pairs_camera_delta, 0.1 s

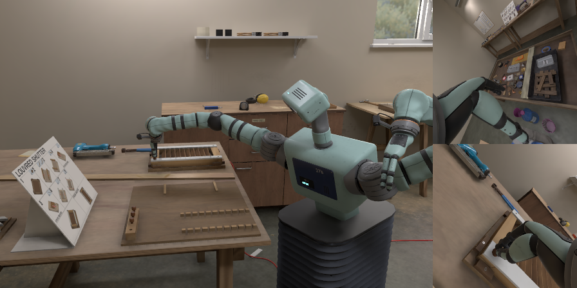R -309 56 1836, 0 96 28, -13 -28 95, 0, tips 13 36 104, 20 42 106, 5 40 104. L 432 87 918, 0 96 28, 55 -24 80, 81, tips 13 10 103, 18 -89 104, 3 -90 105. Base. Camera 1441, 0 -96 -28

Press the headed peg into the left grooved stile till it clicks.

R: position x=-1 y=+0 z=-1 rotation rx=-0.2 ry=+0.0 rz=-0.4 thumb thumb_x=+0 thumb_y=+4 thumb_z=-1 index index_x=-1 index_y=-2 index_z=-1 middle middle_x=+0 middle_y=+1 middle_z=+0 | L: position x=-2 y=-1 z=+1 rotation rx=-0.1 ry=+0.0 rz=-0.1 | base forward=+0 left=+0 turn_left=+0.0
